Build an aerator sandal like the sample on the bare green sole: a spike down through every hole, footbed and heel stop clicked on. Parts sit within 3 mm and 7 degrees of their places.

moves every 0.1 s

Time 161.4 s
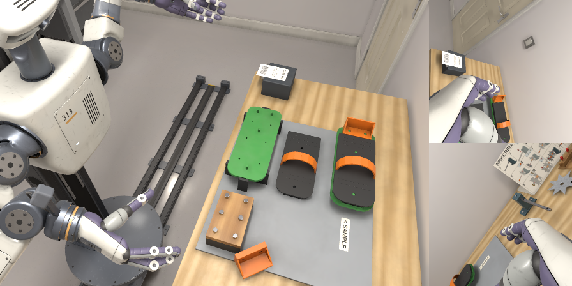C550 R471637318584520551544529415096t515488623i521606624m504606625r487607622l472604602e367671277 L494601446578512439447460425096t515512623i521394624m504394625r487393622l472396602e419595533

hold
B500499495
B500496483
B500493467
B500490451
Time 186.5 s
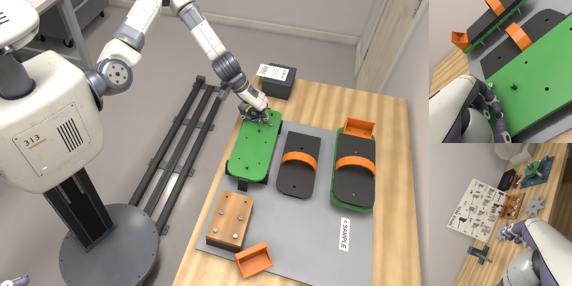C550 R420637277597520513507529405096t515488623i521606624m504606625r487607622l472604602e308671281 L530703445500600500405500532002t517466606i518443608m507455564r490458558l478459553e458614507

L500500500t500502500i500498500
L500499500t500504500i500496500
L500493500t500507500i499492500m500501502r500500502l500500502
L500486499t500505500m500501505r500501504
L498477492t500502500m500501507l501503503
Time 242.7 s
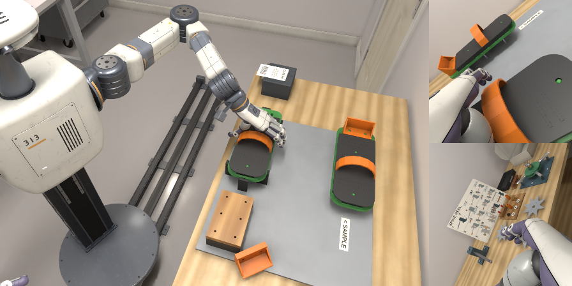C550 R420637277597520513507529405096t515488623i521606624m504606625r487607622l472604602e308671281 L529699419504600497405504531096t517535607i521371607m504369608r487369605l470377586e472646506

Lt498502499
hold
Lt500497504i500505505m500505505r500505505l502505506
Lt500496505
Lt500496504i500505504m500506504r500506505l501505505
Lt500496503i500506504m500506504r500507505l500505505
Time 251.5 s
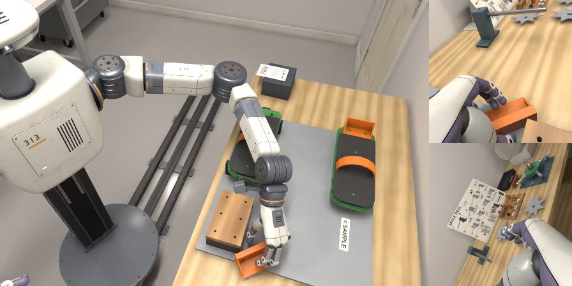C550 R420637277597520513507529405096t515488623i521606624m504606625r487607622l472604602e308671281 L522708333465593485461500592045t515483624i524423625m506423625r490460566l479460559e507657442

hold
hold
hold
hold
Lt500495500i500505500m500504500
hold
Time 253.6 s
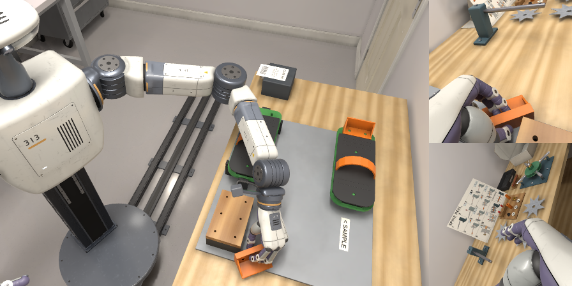C550 R420637277597520513507529405096t515488623i521606624m504606625r487607622l472604602e308671281 L521710333466593485461500592013t515472624i524443625m506443625r490460566l479460559e507658442

Lt500492498i499504499m500500499r500500499
Lt501486497i499506498m500503498r500500497l500500497
Lt501485496i499508497m500506497
L500498500r500500497
L500495500m499507497r500500497l501500498
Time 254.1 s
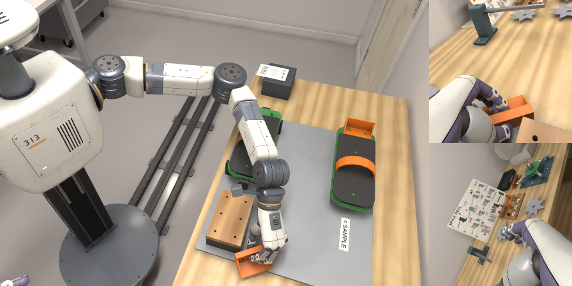C550 R420637277597520513507529405096t515488623i521606624m504606625r487607622l472604602e308671281 L521709333466593485461500592010t515468624i524444625m507442625r490460563l479460556e507658442

L501492501500496500500l501499498
L503491502500489500500r500500497l501499498
L504492503500483500500t502486496r500500497l500500498
L504495503500480500500
L504498503500479500500r500499497l500500498
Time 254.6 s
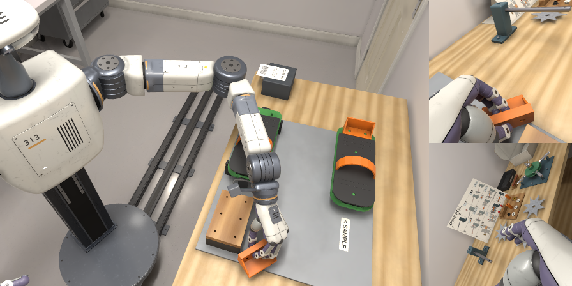C550 R420637277597520513507529405096t515488623i521606624m504606625r487607622l472604602e308671281 L523706334470593478441500581010t515468624i524444625m506442625r490460559l479460553e507655445

L504500503500479500500
L504500503500479500500
L504500503500479500500r500499499l500499499
L504500503500479500500
L504500503500479500500
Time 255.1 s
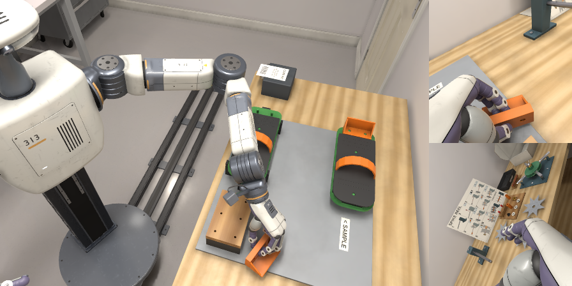C550 R420637277597520513507529405096t515488623i521606624m504606625r487607622l472604602e308671281 L525706335479593469417500555010t515468624i524444625m506442625r490458557l478459551e507654447

L504500503500479500500i498508497m500506498r499499499l500499499
L503500503500479500500
L503500503500479500500e501499492
L503500503500480500500
L504500502500480500500
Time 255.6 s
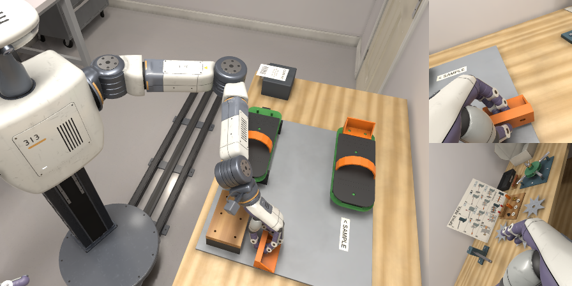C550 R420637277597520513507529405096t515488623i521606624m504606625r487607622l472604602e308671281 L527706336491593463403500524010t515468624i524444625m507442625r490458556l478458551e508654444

L504500502500479500500
L504500502500479500500
L503500502500479500500
L503500502500479500500
L503500502500479500500
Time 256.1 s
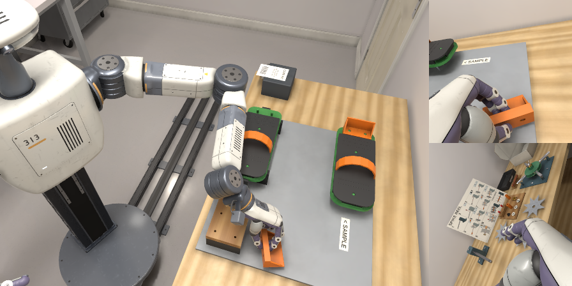C550 R420637277597520513507529405096t515488623i521606624m504606625r487607622l472604602e308671281 L530706337505593462401500488010t515468624i524444625m507442625r490458556l478458551e508656436

L504500502501480500500
L504500502501480500500
L503500502500480500500
L503500502500479500500
L504500502500479500500
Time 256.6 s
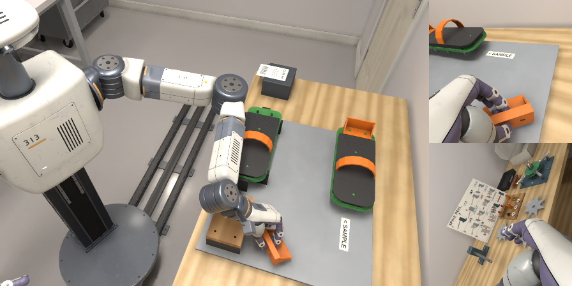C550 R420637277597520513507529405096t515488623i521606624m504606625r487607622l472604602e308671281 L532706338517593466411500455010t515468624i524444625m507442625r490458556l478458551e507657427

L504500502500479500500
L503503501500481500500
L503507501500484500500t503486496m499506497r500499500e497500482
L502509501500489500500e498497487
L502508501e499495492
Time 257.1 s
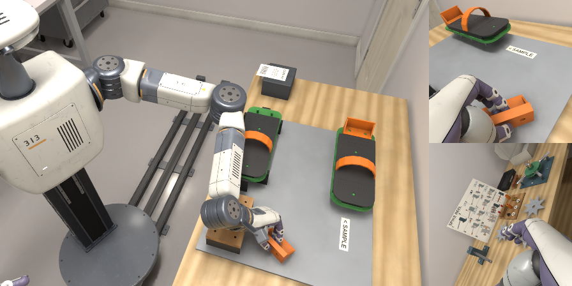C550 R420637277597520513507529405096t515488623i521606624m504606625r487607622l472604602e308671281 L534709339525593472426500433010t516469624i524444625m506443625r490457556l478458551e506657418

L500505500e500495497
L500503500
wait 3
L500501500t501493498i499504499m500503499
Lt500499500i500501500m500501500
Lt500502500i500498500m500498500
L500499500t500504500i500496500m500496500
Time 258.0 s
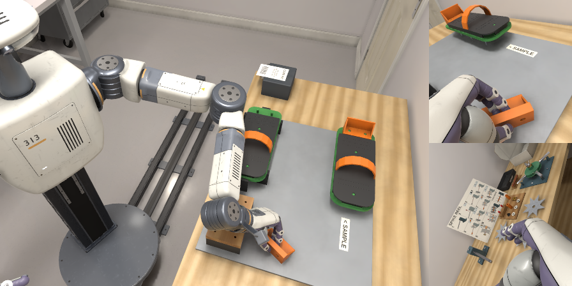C550 R420637277597520513507529405096t515488623i521606624m504606625r487607622l472604602e308671281 L534710339526593472426500433013t516470624i524443626m506442625r490457556l478458551e506656417

L498494502t500510500i500486500m500487500r500501502l500501501
L497486504t500522500i500474500m500476500r500500504l501503503
L494476506t499530500i500467500m500468500r500501504l500502504
L493470507t499532498i499468499m500465500r500502506l501501506e503481508
L497468506499505500500r500502505l501501505e504474513
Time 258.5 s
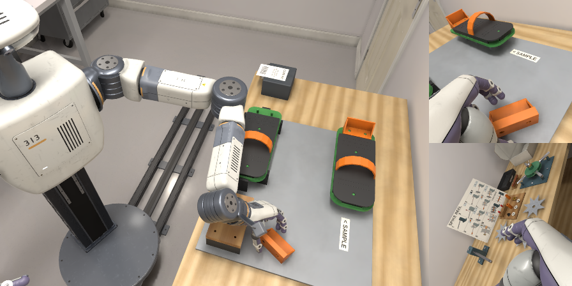C550 R420637277597520513507529405096t515488623i521606624m504606625r487607622l472604602e308671281 L532702341525592472426500433080t515501625i524406626m506406626r490459561l478460555e507652419

L501473505498510500500i499489498r500501504
L504483504498515501500i500495499r500500502l500500502
L506492504497518501500m500499500r500500502
L507497503496520500500l500500501
L507499503496520500500
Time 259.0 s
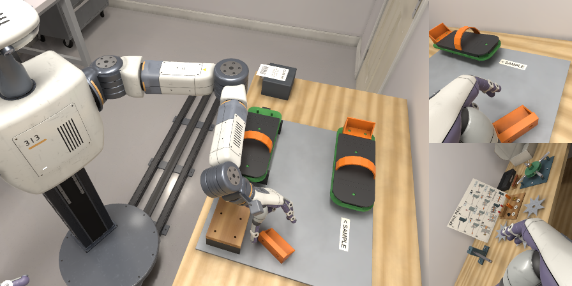C550 R420637277597520513507529405096t515488623i521606624m504606625r487607622l472604602e308671281 L533694343517591463412497453096t515512623i524394624m506394625r490460566l478461559e508646431

L507500503496520500500
L507500504496519500500
L507501503496519500500
L507501503496519501500
L507501503496520501500
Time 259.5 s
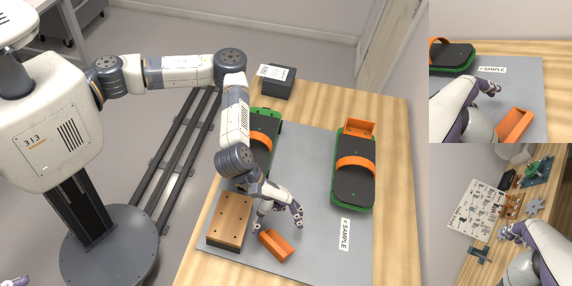C550 R420637277597520513507529405096t515488623i521606624m504606625r487607622l472604602e308671281 L536694344502589454401495485096t515512623i524394624m506394625r490460566l478461559e508647446

L507500503496520500500
L507500503496519500500
L507501503496519500500
L507501503496519500500
L507501503496519500500
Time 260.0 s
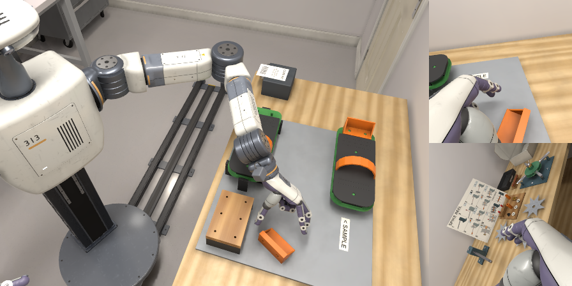C550 R420637277597520513507529405096t515488623i521606624m504606625r487607622l472604602e308671281 L539694345486586450402494518096t515512623i524394624m506394625r490460566l478461559e506649456

L508500502495519501500
L507500502496520501500
L507500502496520500500
L507500502496519500500
L508501502496519500500
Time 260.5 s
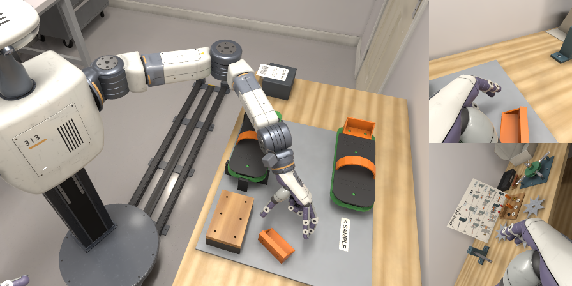C550 R420637277597520513507529405096t515488623i521606624m504606625r487607622l472604602e308671281 L542694346469582452413496549096t515512623i524394624m506394625r490460566l478461559e505650459

L507502502496520500500
L507504502496520500500
L506507501496519500500
L504511500497513500500
L501514500498507500500
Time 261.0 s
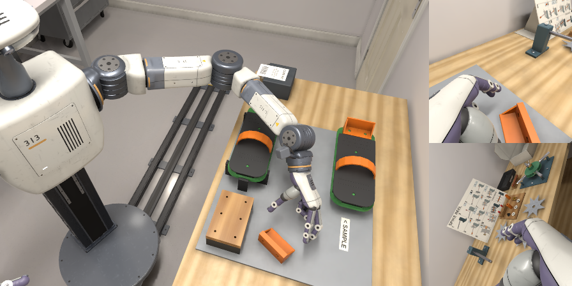C550 R420637277597520513507529405096t515488623i521606624m504606625r487607622l472604602e308671281 L544697347455579458431499573096t515512623i524394624m506394625r490460566l478461559e506656455

L500510500
L500504501
hold
hold
hold
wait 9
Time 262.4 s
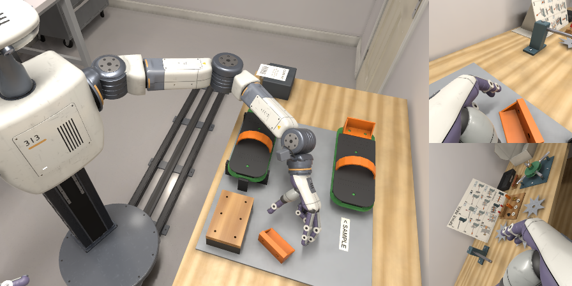C550 R420637277597520513507529405096t515488623i521606624m504606625r487607622l472604602e308671281 L544699347454579459433500574096t515512623i524394624m506394625r490460566l478461559e506658454

Le501492500
hold
hold
hold
hold
L499504497500501499500e500506497
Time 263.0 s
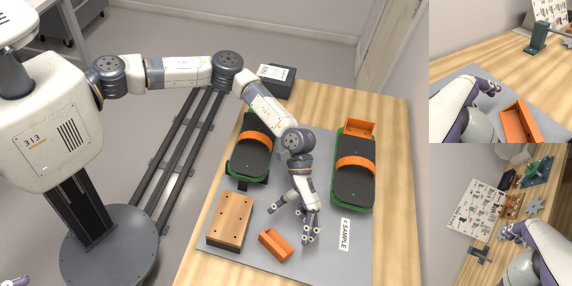C550 R420637277597520513507529405096t515488623i521606624m504606625r487607622l472604602e308671281 L544699347454579459433500574096t515512623i524394624m506394625r490460566l478461559e506656454

L497510494500502499500e499513495
L493516491500503500500e499518492
L491519490e498520493
L490520490
L490519491500501500500
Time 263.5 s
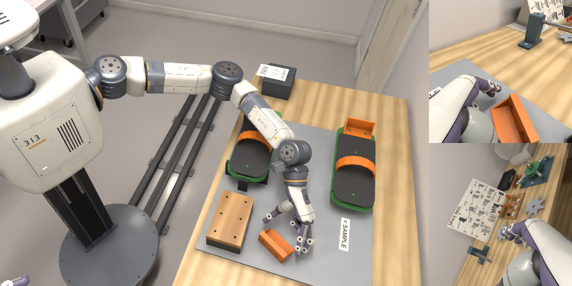C550 R420637277597520513507529405096t515488623i521606624m504606625r487607622l472604602e308671281 L541707343453579460435500576096t515512623i524394624m506394625r490460566l478461559e505663451

L491515492
L493511493
L496506497
hold
hold
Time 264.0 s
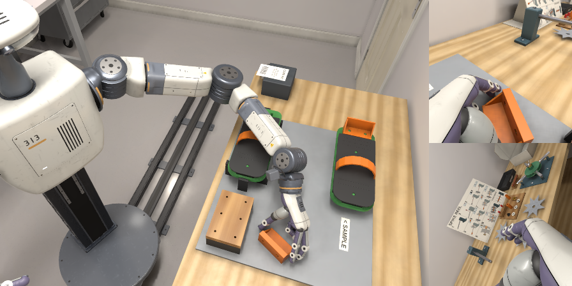C550 R420637277597520513507529405096t515488623i521606624m504606625r487607622l472604602e308671281 L538711341453579460436500577096t515512623i524394624m506394625r490460566l478461559e505665450

L500500500
hold
Lt500489502i500505501m500505500
hold
Li500506501m500505500
Lt500495500i500505500m500505500
Lt500496500i500505500m500505500
